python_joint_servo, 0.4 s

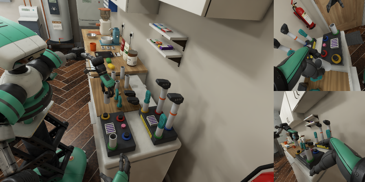R joints 47 42 -19 50 128 -95 -38, 516 -285 178, -35 82 -45, 71 55 45, 96, tips 15 -12 123, 21 106 124, 4 106 125, -13 107 122, -28 104 102. L joints 66 71 -52 130 79 -70 19, 415 165 212, -1 1 -100, -78 62 1, 33, tips 15 -21 124, 24 -69 125, 6 -70 125, -10 -43 56, -22 -42 51. Torso joints 295. Base. Camera 551 -627 857, 6 80 -60, 99 2 12
right.servo_j([0.824, 0.728, -0.334, 0.879, 2.237, -1.663, -0.662])
right.gripper.move(0.096)
right.move_thumb(0.015, -0.012, 0.123)
right.move_index(0.021, 0.106, 0.124)
right.move_middle(0.004, 0.106, 0.125)
right.move_ring(-0.013, 0.107, 0.122)
right.move_little(-0.028, 0.104, 0.102)
left.servo_j([1.157, 1.236, -0.908, 2.273, 1.382, -1.216, 0.324])
left.gripper.move(0.033)
left.move_thumb(0.015, -0.021, 0.124)
left.move_index(0.024, -0.069, 0.125)
left.move_middle(0.006, -0.070, 0.125)
left.move_ring(-0.010, -0.043, 0.056)
left.move_little(-0.022, -0.042, 0.051)
torso.move(0.295)
base.move(0.000, 0.000, 0.000)

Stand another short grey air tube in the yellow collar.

right.servo_j([0.822, 0.728, -0.334, 0.881, 2.237, -1.662, -0.663])
left.servo_j([1.120, 1.037, -1.017, 2.274, 1.146, -1.234, 0.476])
left.gripper.move(0.018)
left.move_thumb(0.016, -0.035, 0.121)
left.move_index(0.023, -0.062, 0.124)
left.move_middle(0.006, -0.061, 0.122)
left.move_ring(-0.011, -0.043, 0.056)
left.move_little(-0.021, -0.041, 0.051)
torso.move(0.296)
